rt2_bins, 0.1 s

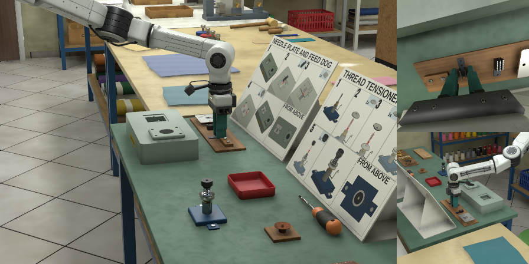R 912 -43 23, 0 0 -100, 2 100 0, 25. Camera 412 -1817 638, 23 92 -32, 97 -24 -1

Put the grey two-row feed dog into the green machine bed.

0 128 128 128 128 128 128 249
